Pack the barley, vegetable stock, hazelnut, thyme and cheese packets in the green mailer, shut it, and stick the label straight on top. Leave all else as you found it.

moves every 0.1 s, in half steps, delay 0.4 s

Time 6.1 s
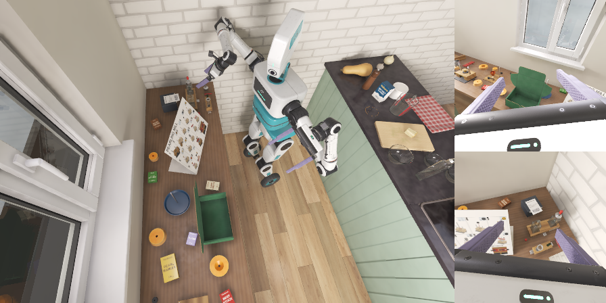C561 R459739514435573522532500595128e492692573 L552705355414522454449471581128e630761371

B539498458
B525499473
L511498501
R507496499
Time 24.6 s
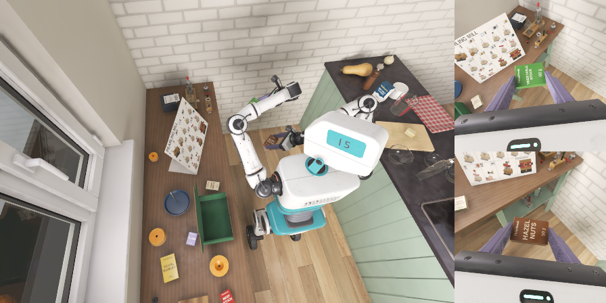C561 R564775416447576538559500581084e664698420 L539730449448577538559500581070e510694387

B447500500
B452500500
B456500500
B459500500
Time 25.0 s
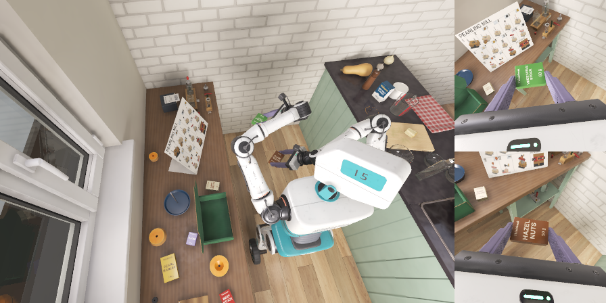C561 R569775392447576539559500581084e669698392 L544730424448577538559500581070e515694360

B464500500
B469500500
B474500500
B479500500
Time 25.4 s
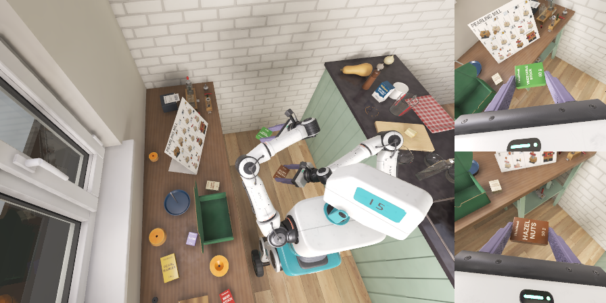C561 R573775369447576539559500581084e673698371 L548730402448577538559500581070e519694338

B485500500
B490500500
hold
B499500503
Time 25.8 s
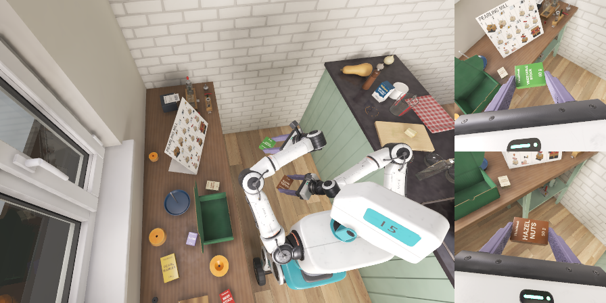C561 R576775352447576539559500581084e676698356 L551730385448577538559500581070e522694324

B500500512
B500500524
B500500536
R498500499 L496500498 B500500545
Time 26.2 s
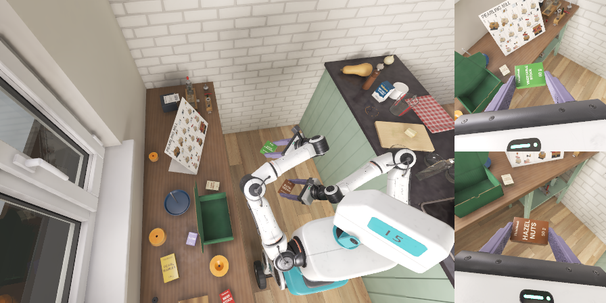C561 R577775348447576539559500581084e676698352 L552730380448577538559500581070e523694319

R498500499 B500500554
B499500562
L499498497500498500500 B499500568
L499498497 B500500572
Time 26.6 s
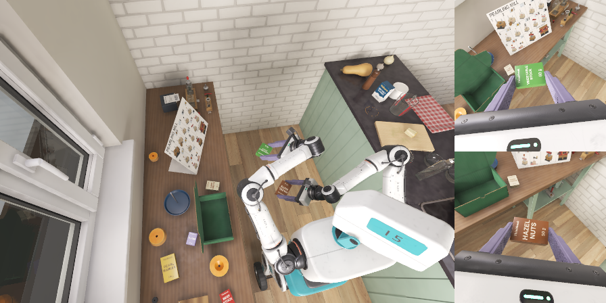C561 R571775345444576535553500585084e670698356 L544730376446577534553500585070e519694313

R498500499500498500500 B500500575
B500500576
B500500575
B500500573
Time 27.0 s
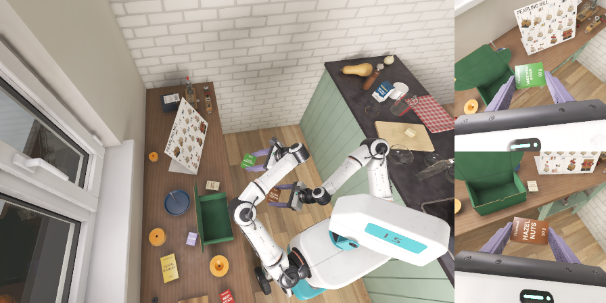C561 R556775335439576524537500593084e652698364 L524730360440577523536500593070e512694293

R502498501 B500500569
B500500563
L502500501 B500500556
B500500548
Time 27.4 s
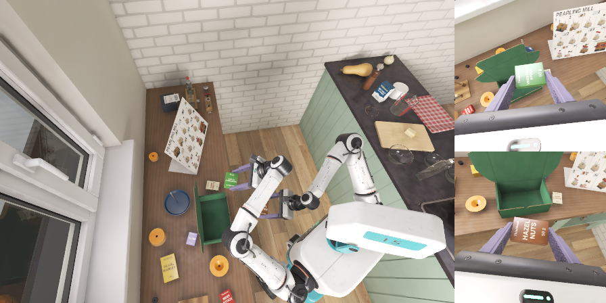C561 R541775319435576508513500599084e627699370 L503730336437577508513500599070e507694268

B500500539
B500500528
L501500503 B500500517
R501500503
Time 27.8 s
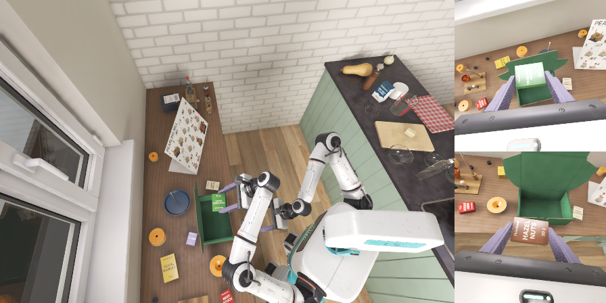C561 R531775303435576495493500600084e606698370 L491730312436577495493500600070e508694247

L501498503
hold
R500500500500502500500
L500500500500502500500
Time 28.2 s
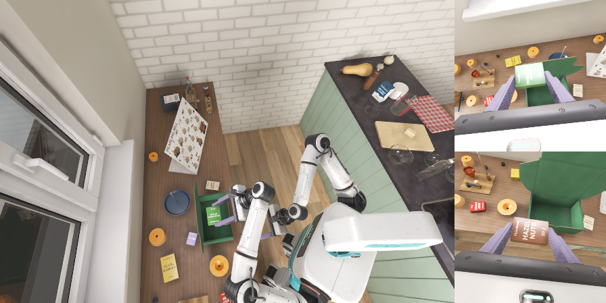C561 R528775295436576489484500599084e596698369 L487731301437577489484500599070e510694237

hold
hold
R500504524 L501522503e500498496
R499510550 L501548503e501496494
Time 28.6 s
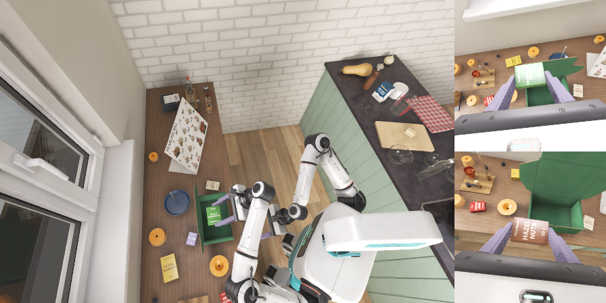C561 R528775296436576489484501599084e596699369 L487730301437577489483500599070e511694237

R498518576 L499572506e505492494
R495522597 L499592506e510488498
R496522608 L501604507e510490507
R496522613 L501608507e497508516
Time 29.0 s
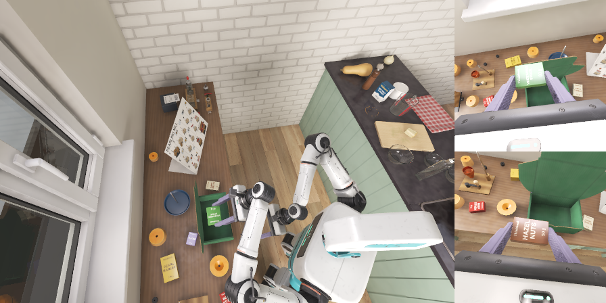C561 R528775296435576490485500599084e597699370 L487731301437577490484500599070e511694237

R496524613 L500610504e485530524
R494526612 L499612506e478542527
R494524612 L499610506500500500500e478550534
R496522613502500501500 L499608506e476558533
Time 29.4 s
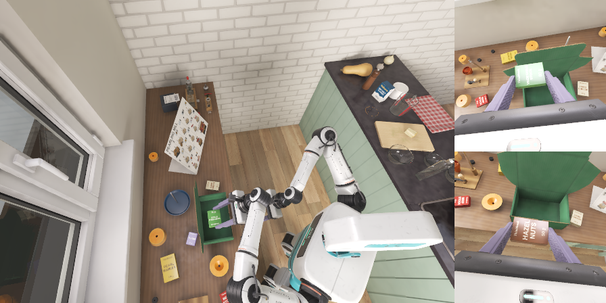C561 R527780318435576489485501599084e612706384 L487752303436577490484500599070e512692237

R496522608 L501604507
R495522601 L500596504
R497516578 L500572504
R498510552 L501548503
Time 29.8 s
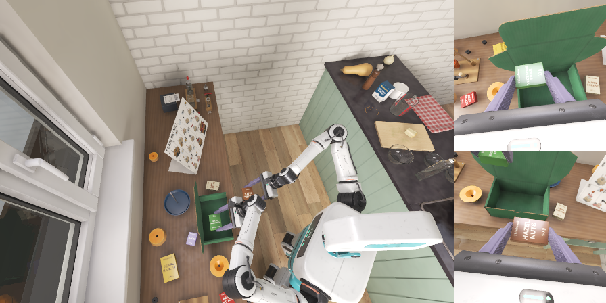C561 R526785343435576489484501599084e629715392 L487777304436576489484500599070e508701243

R499504526 L501522503
L500506500
hold
hold
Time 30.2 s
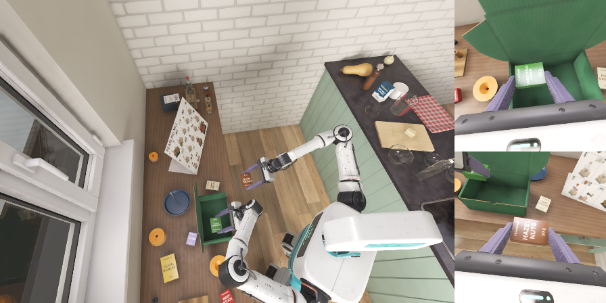C561 R526790365435575489484501599084e639721395 L487798305436576489484500599070e505712250

L492522498
L484548497
R500500500 L478566496
L476570495
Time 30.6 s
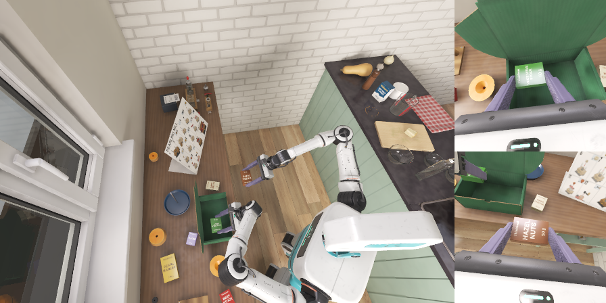C561 R526791368435575489484500599084e639722395 L487801305437577490484500599070e504714251

L479566497
L484558497502500501512
L489550499
L492540498e493538497
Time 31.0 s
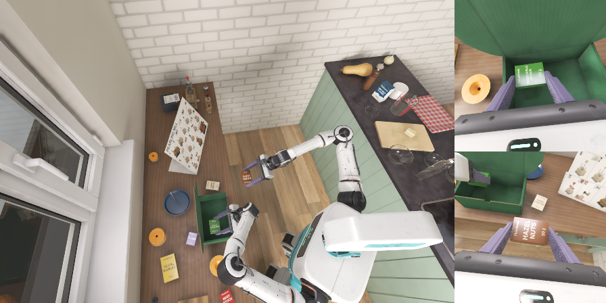C561 R526791368435575490484500599084e639722395 L484810305437577489484500599070e503720252

Re498494499 L496522498e493530490
hold
L500500500
hold
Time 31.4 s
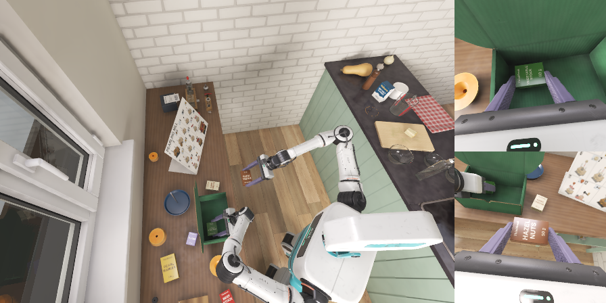C561 R526791368435575490484500599084e639722395 L480824304436577490484500599070e502728254

hold
hold
R483504485500498500500 L508476502
R464508468 L516450503
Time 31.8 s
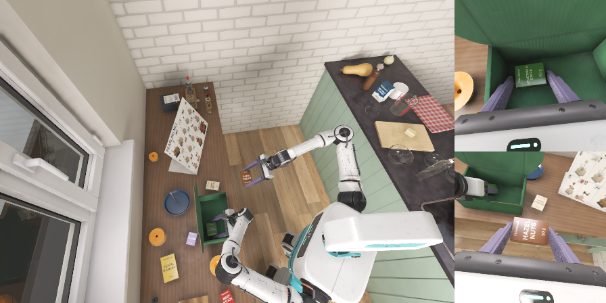C561 R526790368435575490484500599084e639721395 L480826304436576490484500599082e501732253

R446512451 L524424505
R429514439e405486480 L531404504498500499500
R422518431e393488470 L526392501498502499500
R418518429 L514388498498504499500
R417516426 L500386491500508500500e508432455
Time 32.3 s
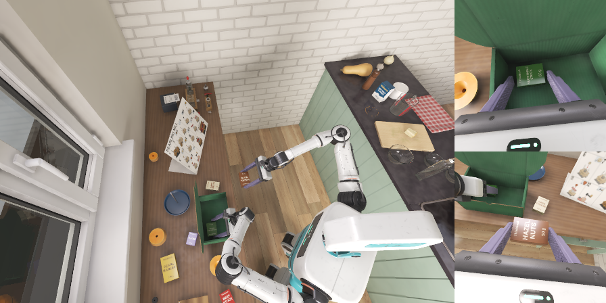C561 R522792364435576489484500599084e634720395 L481821304436576490484499599082e501729252

R419518427 L487386485500512500500e507434442
R422518431 L480386482500512500500e508444435
R427514438 L479388484500512500500e510452436
R444510454 L479388484500512500500
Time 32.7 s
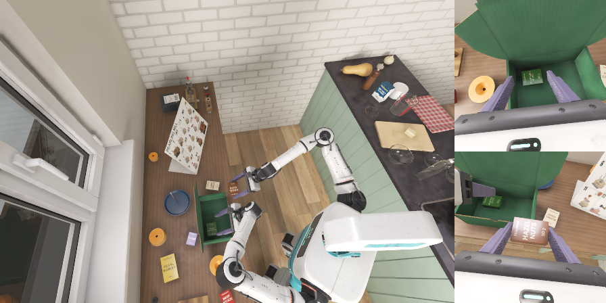C561 R505796350436576489483500599084e611719389 L487798305436577491486500599082e502716248

R463506470 L477388483500512500500
R482502487 L474390479499516502500
L470392475499520502500
L458402467500526500500
